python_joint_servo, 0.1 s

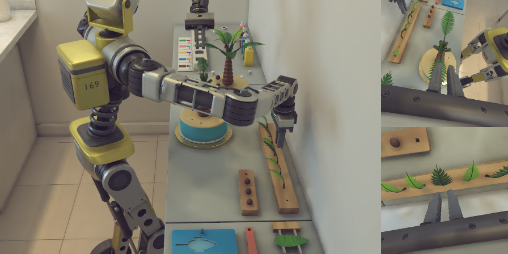R joints 84 62 -97 91 -93 79 -126, 462 -356 123, -1 0 -100, 42 91 0, 14. L joints 122 39 -121 95 -21 68 94, 403 70 328, -32 -63 -71, -88 47 -2, 11. Torso joints 453. Base. Camera -409 -1335 1001, 40 74 -54, 87 -48 -1
right.servo_j([1.475, 1.080, -1.685, 1.580, -1.616, 1.377, -2.201])
right.gripper.move(0.014)
left.servo_j([2.124, 0.675, -2.119, 1.654, -0.361, 1.189, 1.648])
left.gripper.move(0.011)
torso.move(0.453)
base.move(0.000, 0.000, 0.000)

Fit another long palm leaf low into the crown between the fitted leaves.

right.servo_j([1.450, 1.070, -1.689, 1.550, -1.630, 1.345, -2.157])
left.servo_j([2.124, 0.676, -2.119, 1.655, -0.361, 1.189, 1.648])
